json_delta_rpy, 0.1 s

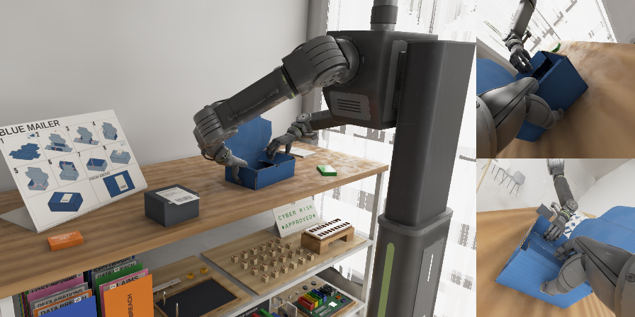R 513 -121 61, 3 35 -94, 7 93 35, 54, tips 13 8 105, 17 75 106, 4 75 105, -10 72 102, -22 70 93. L 490 89 15, 1 -18 -98, 1 98 -18, 3, tips 14 -35 102, 17 -51 105, 3 -50 104, -10 -49 101, -24 -49 91. Base. Camera -535 965 487, 74 -62 -27, -64 -77 2

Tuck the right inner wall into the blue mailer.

{"right": {"position": {"x": 0.5, "y": -0.6, "z": -2.3}, "rotation": {"roll": -3.5, "pitch": 0.1, "yaw": 0.8}, "grip": 0.60, "thumb": {"thumb_x": 0.2, "thumb_y": 1.2, "thumb_z": -0.6}, "index": {"index_x": -0.2, "index_y": -1.7, "index_z": -0.5}}, "left": {"grip": 0.00}}
